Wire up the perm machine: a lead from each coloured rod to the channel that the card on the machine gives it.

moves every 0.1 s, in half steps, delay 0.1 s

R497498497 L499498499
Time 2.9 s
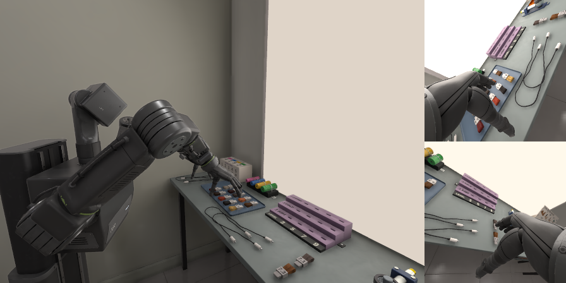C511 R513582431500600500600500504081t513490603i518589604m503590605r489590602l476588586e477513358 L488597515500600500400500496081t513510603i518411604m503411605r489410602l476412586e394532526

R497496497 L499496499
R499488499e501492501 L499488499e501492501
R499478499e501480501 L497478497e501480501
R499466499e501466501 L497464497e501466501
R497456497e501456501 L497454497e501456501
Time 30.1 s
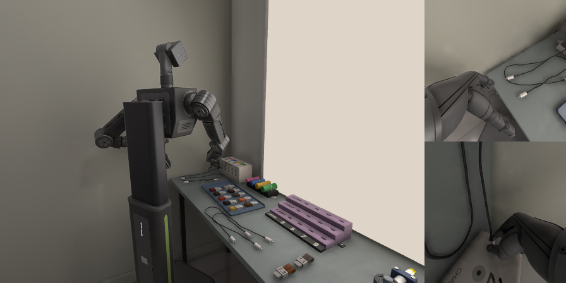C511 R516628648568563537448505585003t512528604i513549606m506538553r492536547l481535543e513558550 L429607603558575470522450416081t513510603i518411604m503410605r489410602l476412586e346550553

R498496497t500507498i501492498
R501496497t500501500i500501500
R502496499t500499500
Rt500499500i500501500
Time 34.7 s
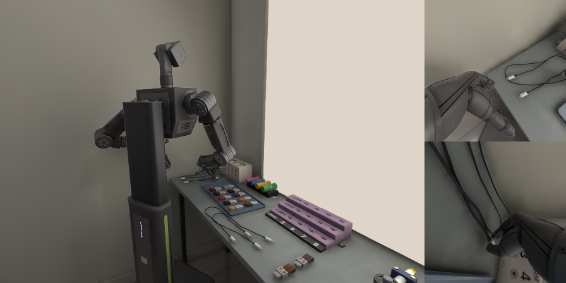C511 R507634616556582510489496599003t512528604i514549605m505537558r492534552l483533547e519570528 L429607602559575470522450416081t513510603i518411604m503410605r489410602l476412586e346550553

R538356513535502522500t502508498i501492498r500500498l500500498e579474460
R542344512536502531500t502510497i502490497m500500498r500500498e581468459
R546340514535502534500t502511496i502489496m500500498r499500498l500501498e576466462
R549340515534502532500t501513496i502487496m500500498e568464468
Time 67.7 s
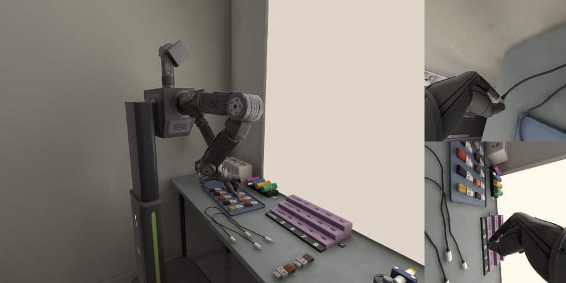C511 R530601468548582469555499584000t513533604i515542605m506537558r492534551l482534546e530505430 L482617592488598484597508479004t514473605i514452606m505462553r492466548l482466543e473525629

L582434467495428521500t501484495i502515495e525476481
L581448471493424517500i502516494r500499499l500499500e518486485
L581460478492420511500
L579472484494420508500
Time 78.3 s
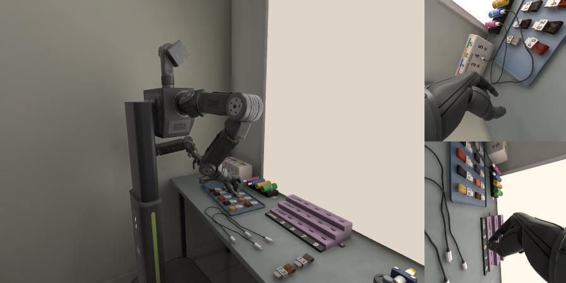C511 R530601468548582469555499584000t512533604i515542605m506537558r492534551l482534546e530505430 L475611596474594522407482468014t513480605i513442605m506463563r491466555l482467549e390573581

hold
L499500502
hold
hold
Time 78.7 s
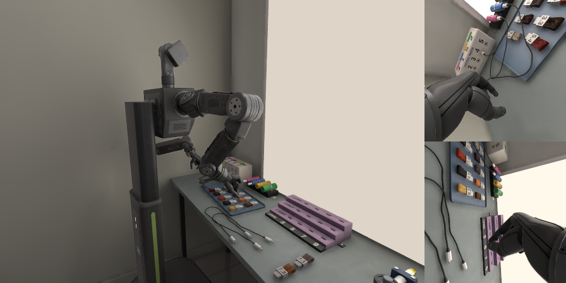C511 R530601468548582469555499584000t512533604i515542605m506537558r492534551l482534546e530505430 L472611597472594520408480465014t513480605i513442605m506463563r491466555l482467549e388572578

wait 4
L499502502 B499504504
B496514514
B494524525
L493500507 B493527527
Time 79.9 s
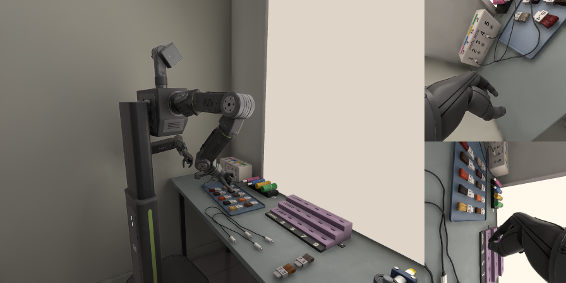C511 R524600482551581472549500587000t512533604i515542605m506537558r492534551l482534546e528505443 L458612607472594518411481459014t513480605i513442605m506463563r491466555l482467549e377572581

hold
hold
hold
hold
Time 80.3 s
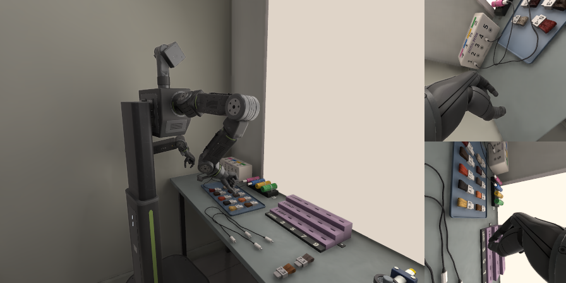C511 R527602480550582473549499587000t512533604i515542605m506537558r492534551l482534546e528505442 L460611605471594519411480459014t513480605i513442605m506463563r491466555l482467549e378572581

hold
hold
L501500498
hold
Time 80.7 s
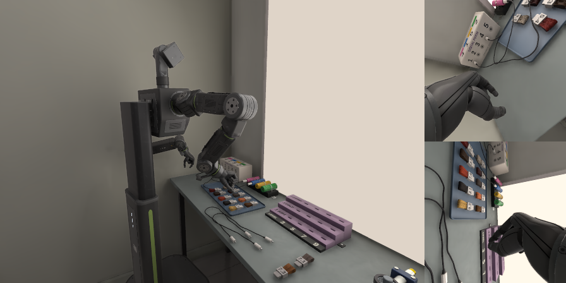C511 R526601480550582472549499587000t512533604i515542605m506537558r492534551l482534546e528505442 L460611605471594518411480459014t513480605i513442605m506463563r491466555l482467549e378572581

hold
R513496487500506500500t500503499i500498499
R533500465500512500500t500497500i499503500m500500501r500500501l500500501
R563514435500520500500t500489500i498513501m500500503r500500503l500499502
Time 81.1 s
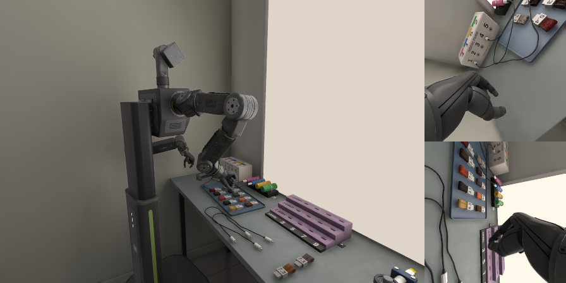C511 R527601480550582472549499587000t512533604i515542605m506537558r492534551l482534546e529505443 L460611605471594518411480459014t513480605i513442605m506463563r491466555l482467549e378572581

R583534413500526500500t500485501i498517501m500500505l500499504
R594554401498528499500i498515500l500499502
R597570398498530499500t500493500i499508499r500500502l500500502
R589580405497528500500t500498500
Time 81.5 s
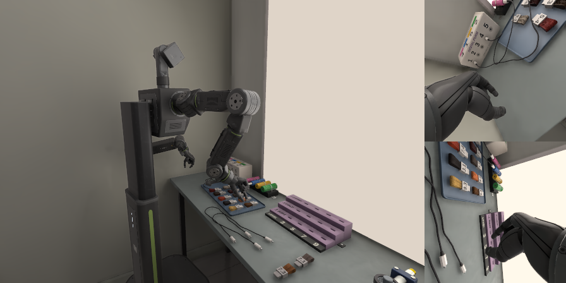C511 R539606467546582466560499580014t512521604i513557606m506537562r492534554l482533549e531501445 L460611605471594518411480459014t513480605i513442605m506463563r491466555l482467549e378572581

R579586415499524502500i499500500
R562582432500518500500i500499500
R547574448500512500500t500501500
R529556467
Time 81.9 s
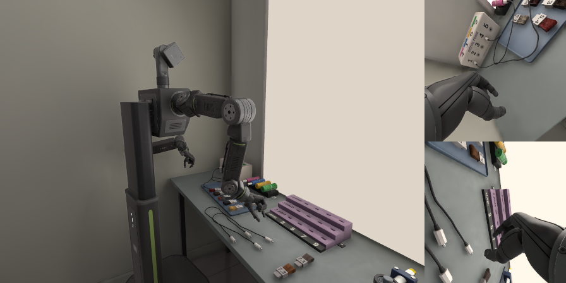C511 R553620452540582460571500571017t512519604i512560605m506537563r492534555l482533550e525510440 L460611605471594518411480459014t513480605i513442605m506463563r491466555l482467549e378572581

R515540481
R506520492498502499500
hold
hold
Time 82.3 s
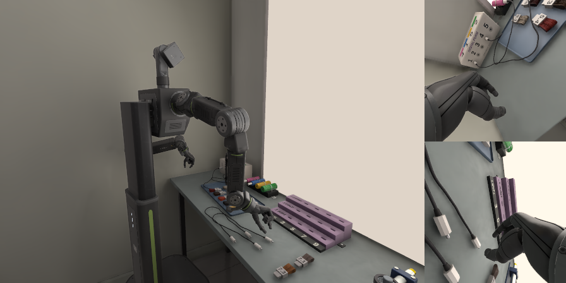C511 R558628447539582458573500568016t512519604i513559605m506537563r492534555l482533550e520518438 L460611605471594518411480459014t513480605i513442605m506463563r491466555l482467549e378572581

hold
R496514502
R495530503500502500500
R493546502
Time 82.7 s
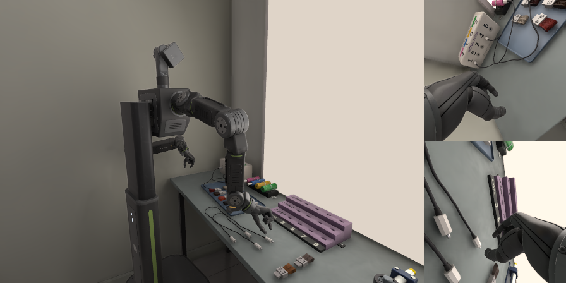C511 R558629447539582458573500568016t512519604i513559605m506537563r492534555l482533550e519519437 L460611605471594518411480459014t513480605i513442605m506463563r491466555l482467549e378572581

R496548502t501502500i500498500
R496540502t501505500i500495500
R499528502t500504500
Rt500504500i500495500
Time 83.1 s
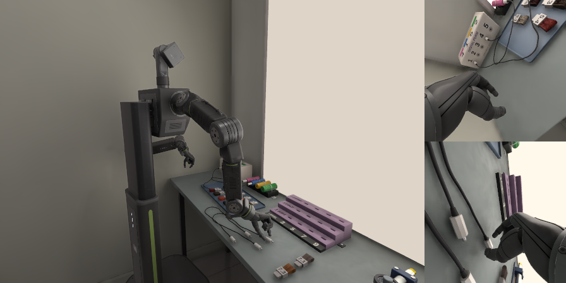C511 R557637447539582458574500567014t513521604i513557605m506537563r492534555l482533550e514527437 L460611605471594518411480459014t513480605i513442605m506463563r491466555l482467549e378572581

Rt500504500i500495500
Ri500495500
Rt501504500i501494500
Rt500504500i501493500
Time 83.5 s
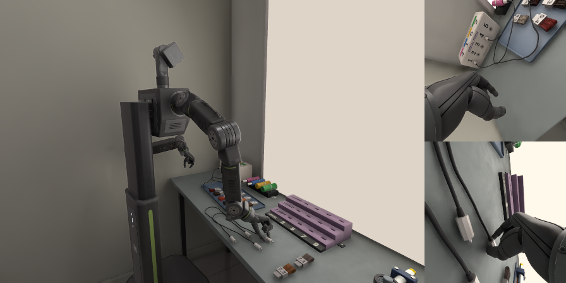C511 R557639447539582458574500568007t512526604i513553606m506537563r492534555l482533550e513529437 L460611605471594518411480459014t513480605i513442605m506463563r491466555l482467549e378572581

Rt500504500i501492499
Rt500501500i501493499
Rt501504498i502491497m500500499l500500499
Rt501509497i502487496m500500497r500500498l500500498
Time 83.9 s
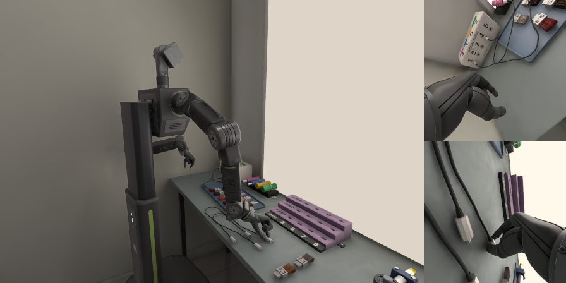C511 R557638447539582458574499568004t512527605i513551607m506537563r492534555l482533550e513529437 L460611605471594518411480459014t513480605i513442605m506463563r491466555l482467549e378572581

R497502497500500503500t502513496i503485494l501500498
Rt501512496m500500497r500500498l501500498
Rt501512496i503485494m500500497r500500498l501501498
Rr500500498
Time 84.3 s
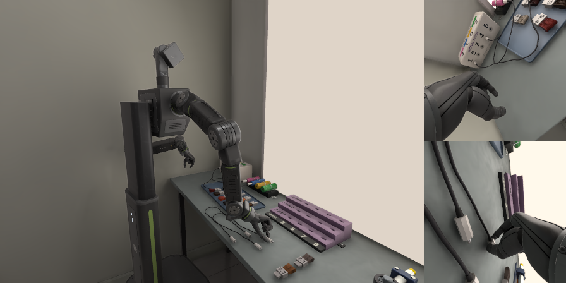C511 R557638447539582458574499568003t513529604i513550606m506537560r492534553l482533548e513529437 L460611605471594518411480459014t513480605i513442605m506463563r491466555l482467549e378572581

R500496503t501512496i502484494m500500497r500500498l500500498
R509486508i502483494r500500498l500500498
R528462520t501513496m500500497r499500498
R548432533t501509497i502488496r499500498l500500498
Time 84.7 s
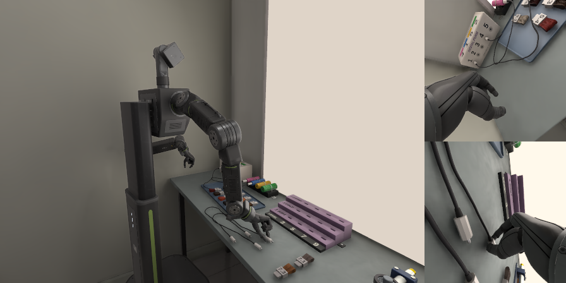C511 R558638447539582458574500567002t513528604i513549606m506537556r492534551l482533546e514528437 L460611605471594518411480459014t513480605i513442605m506463563r491466555l482467549e378572581

R565408547497502495500t500506499i501492498m500500498r500500498l500501498
R579392555496506486500r500501499l500501499
R582386561492510475500t501507498
R584386562488514467500t501509497m500500501
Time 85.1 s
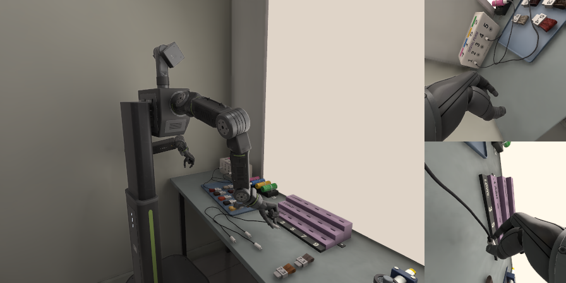C511 R568625454540581456575499567004t513527605i513549606m506537554r492534549l482534544e522517439 L460611605471594518411480459014t513480605i513442605m506463563r491466555l482467549e378572581

R582386563484516462500t501511497i501491497
R584386565484514462500t501512496i502489496m500501500r500501499
R584386565484512462500t501513496i502488495m500501499l500500499
R584386565486510466500t502514496i503487495
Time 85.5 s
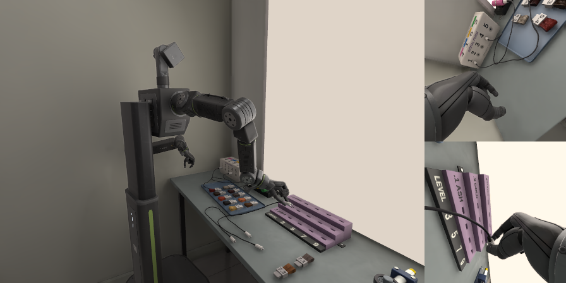C511 R583605464551568447579488561003t513528605i513549606m506537555r492535549l482535544e527511441 L460611605471594518411480459014t513480605i513442605m506463563r491466555l482467549e378572581

R584386568485508470500t502515495i503485494m500500499r500501499
R583388569487504474500m500500499
R582388571488500480500l500501500
R581388572488496483500t502514495
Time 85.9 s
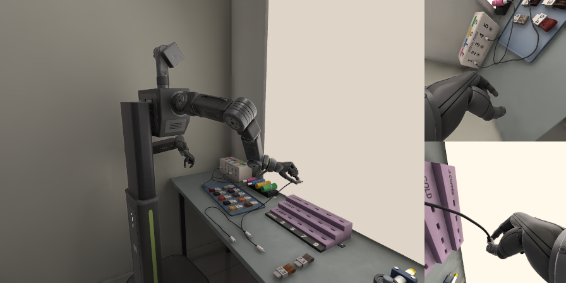C511 R598586475559553439579479558003t513528604i515549606m506538553r492536548l482535543e527512442 L460611605471594518411480459014t513480605i513442605m506463563r491466555l482467549e378572581

R577388577487490487500
R566386581486484492500
R545390588485472496500
R515400594482456501500
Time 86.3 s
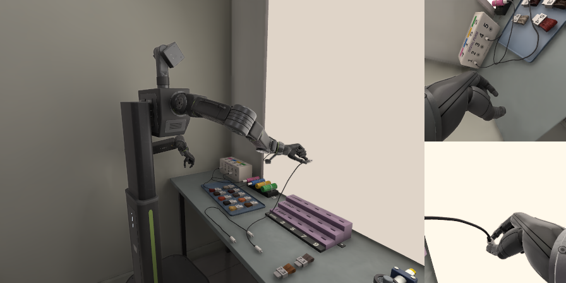C511 R611567488565544438575478562003t513528604i515549606m506538553r492537547l482535543e528518444 L460611605471594518411480459014t513480605i513442605m506463563r491466555l482467549e378572581

R483436601478442505500
R459482603475434508500
R444534601476434514500
R440572598477436515500t503514495
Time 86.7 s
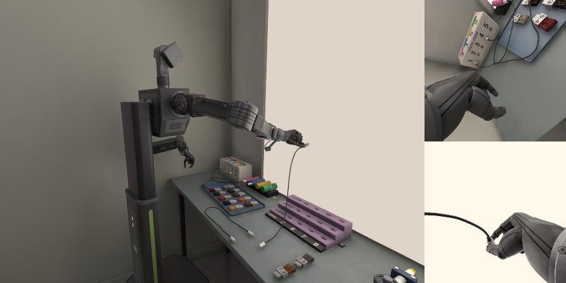C511 R612554505579539454554488583003t513528604i515549606m506538553r492537547l482535543e530513445 L460611605471594518411480459014t513480605i513442605m506463563r491466555l482467549e378572581

R439596592479440517500
R437608588480444515500
R434616583481450518500
R429620576482454519500
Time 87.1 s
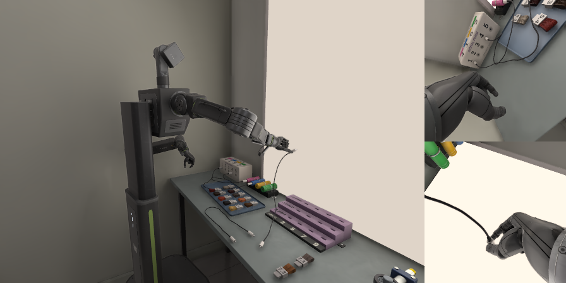C511 R603568522588542478523504597003t513528604i515549606m506538553r492537547l482535543e529521446 L460611605471594518411480459014t513480605i513442605m506463563r491466555l482467549e378572581

R424620570481456523500
R419618563480458525500
R412614558480462528500
R407612551479464529500
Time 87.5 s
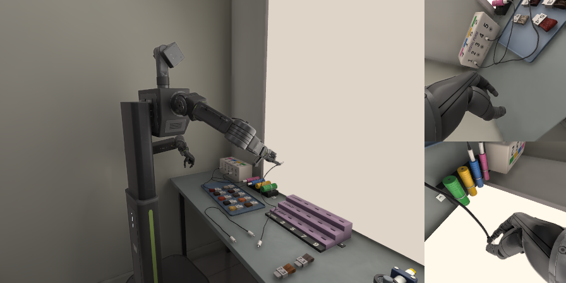C511 R591589534586551495496516599003t514528604i515549606m506538553r492537547l482535543e529532451 L460611605471594518411480459014t513480605i513442605m506463563r491466555l482467549e378572581

R406608547477466532500
R402606545475468534500t504514496i501486495
R405600542475472534500
R412592537477476532500
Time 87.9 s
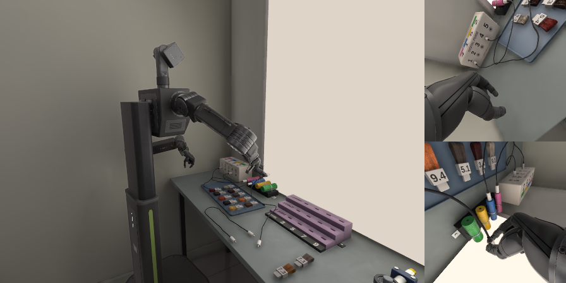C511 R575608543576565504473526593003t514528604i515549606m506538553r492537547l482535543e531538458 L460611605471594518411480459014t513480605i513442605m506463563r491466555l482467549e378572581

R424580531480482528500t501515495
R435566527488488518500
R449550518
R463534511t499512496i501487495
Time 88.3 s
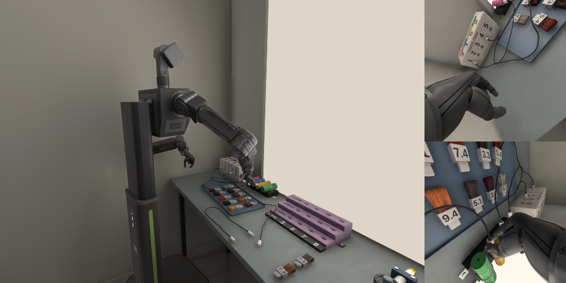C511 R562623549564577504458531585003t516529605i514550606m506538553r492537547l482535543e533543467 L460611605471594518411480459014t513480605i513442605m506463563r491466555l482467549e378572581

R478518505499500502500t499508497i500491497
R489508504t499506498i501492498m500499501r500499500l501499500
Rr500499501l501499501
Ri501492498m500499502
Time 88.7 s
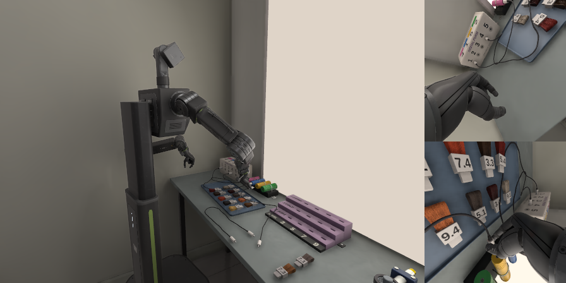C511 R557628551562578503456531584004t515528604i513550606m506538553r492536547l482535543e532547469 L460611605471594518411480459014t513480605i513442605m506463563r491466555l482467549e378572581

hold
hold
hold
hold
R498498499
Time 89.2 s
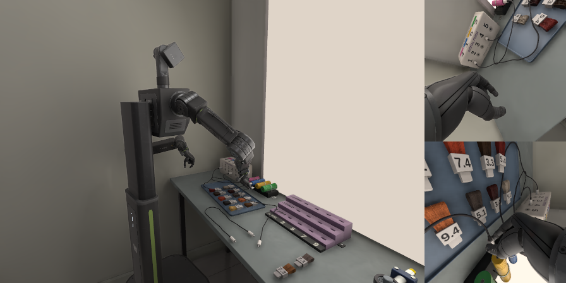C511 R557628551562578503456531584003t515528604i513550606m506537555r492536548l482534544e532547469 L460611605471594518411480459014t513480605i513442605m506463563r491466555l482467549e378572581

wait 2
R507496503499492502500t498507498r500500501l500500501
R517496508499484502500
R523496513500482503500
R521498512500486503500
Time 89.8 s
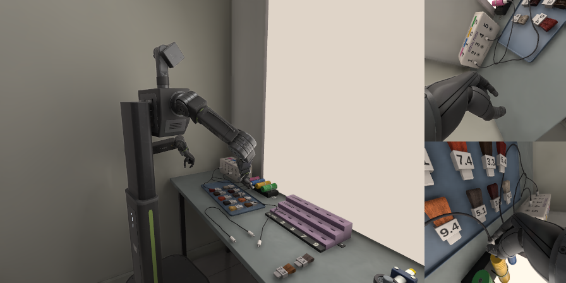C511 R559628552561579506452531582003t513528604i513550606m506537555r492536549l482534545e534546470 L460611605471594518411480459014t513480605i513442605m506463563r491466555l482467549e378572581

R518496509
R513496506
R511496506500496500500
R509500505500492497500
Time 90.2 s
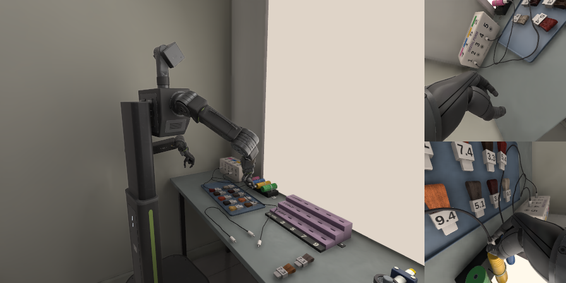C511 R562628553560580509447531579003t513528604i513550606m506537555r492536549l482534545e537543473 L460611605471594518411480459014t513480605i513442605m506463563r491466555l482467549e378572581

R507500503507490485500
R504502501514490473500t501508498i502490497
R500502500519490464500t500510497i502489496m500500499r500500499l500500499
R498502499520490462500t499511497i502488496m500501499r500500498
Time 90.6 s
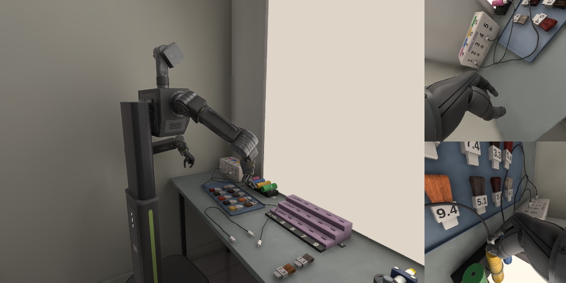C511 R563628554566573516446532578003t515528604i513550606m506537555r492536549l482534545e536544472 L460611605471594518411480459014t513480605i513442605m506463563r491466555l482467549e378572581

R503500500514492470500t498512496i502487495m500501498
R506500502t498514495i502485494l500501499
R507498503503498493500
hold
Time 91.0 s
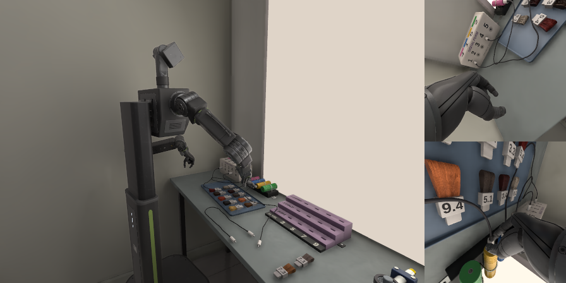C511 R563628554575561524448534578003t515529604i513549606m506538553r492536548l482535543e529550468 L460611605471594518411480459014t513480605i513442605m506463563r491466555l482467549e378572581

hold
Ri503484494
hold
hold
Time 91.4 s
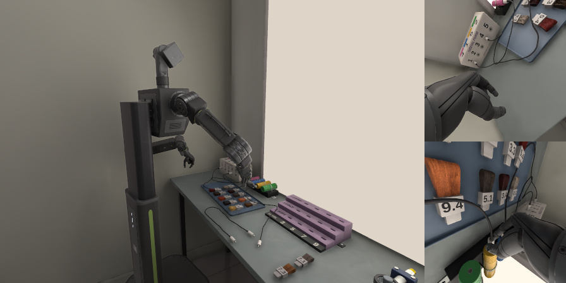C511 R563628554575561524448534578003t515529604i513550606m506538553r492536548l482535543e528550468 L460611605471594518411480459014t513480605i513442605m506463563r491466555l482467549e378572581

R510500503t498519492i503478490
R515500507t499523490i504474488
R519500508500498500500i504474487
R521498509
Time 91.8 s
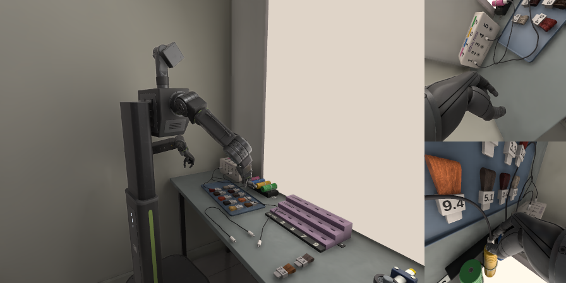C511 R564628554575561524447534578002t515530604i514550606m506538553r492536548l482535543e529550468 L460611605471594518411481459014t513480605i513442605m506463563r491466555l482467549e378572581

R519498508
hold
hold
hold
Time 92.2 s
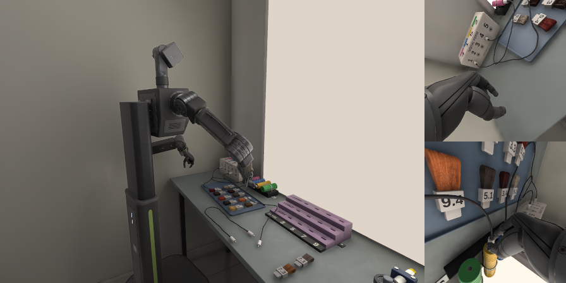C511 R565628554575562525446534577001t516530604i513550606m506538553r492536548l482535543e530549469 L459611605471594518411481459014t513480605i513442605m506463563r491466555l482467549e378572581

R509500502t497520491i505475488r499501499
R503500500500502497500t496518493i504477490
R496500499t496516494i504479491
R493498497501504498500t497514495i504480492
R493498497t497514495
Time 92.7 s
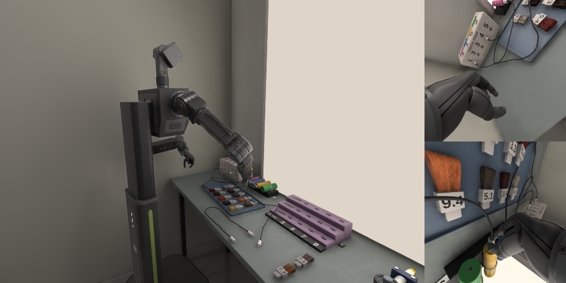C511 R565628554575561524447534578002t514530604i513550606m506538553r491536547l481535543e529550468 L460611605471594518411480459014t513480605i513442605m506463563r491466555l482467549e378572581

Rt497512496i503484494
Rt497513495i503483493
Rt498514495i503482493
Ri503483493
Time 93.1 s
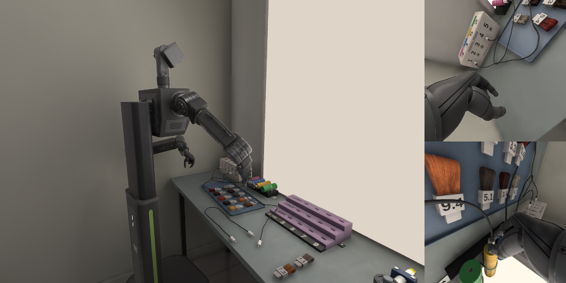C511 R564628554576561524448534578003t513529604i513550606m506538553r491537547l481535543e528550468 L460611606471594518411480459014t513480605i513442605m506463563r491466555l482467549e378572581

Rt499513496
R497498500t499507498i501491497
R499498502t500501500i499500500
Rt500499500i500501500
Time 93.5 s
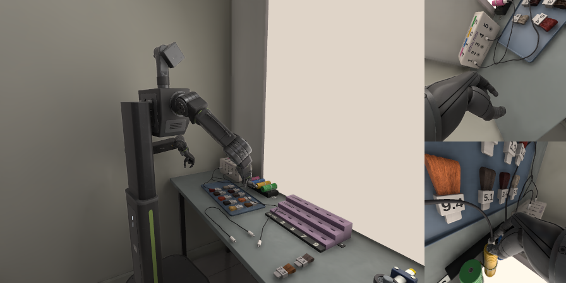C511 R564628554576561524448534579003t512528604i513550606m506538553r491537547l481535543e528550467 L460611605471594518411480459014t513480605i513442605m506463563r491466555l482467549e378572581

Rt500499500i500502500
R497496500t500498500i500502500
R494494501t500497500i500502500
R488486493t499496499i499504499
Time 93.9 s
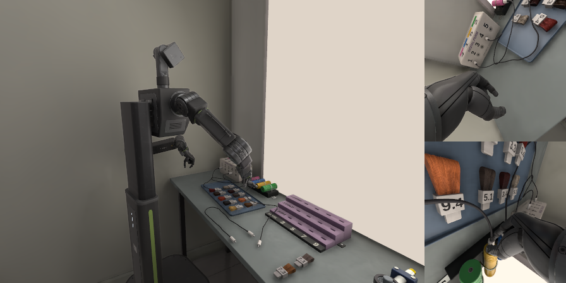C511 R564628554576561524448534579006t513526605i513552606m506538553r491537547l481535543e528550468 L460611605471594518411480459014t513480605i513442605m506463563r491466555l482467549e378572581

R478474482t500494499i500507499m500501503r500500503l500500501
R463454463500506500500t500496500i500506499m500499506r500498505l501498503
R444434439500516503500i500503500m500499504r501498506l501498505
R435422417502532504500m499499506r500499503l500499503e460456409
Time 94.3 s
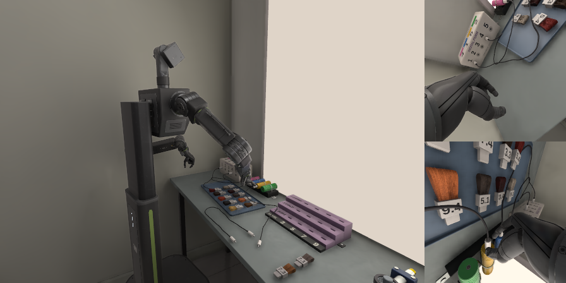C511 R561624552576561523449534579015t512521604i513558605m506538556r491536549l481535544e527549463 L460612605471594518411480459014t513480605i513442605m506463563r491466555l482467549e378572581

R437420403503548505500r500500502l500500501
R443426398505560507500m500500502r500500502l500500501
R453436396507568508500m500500502
R463448396509572508500
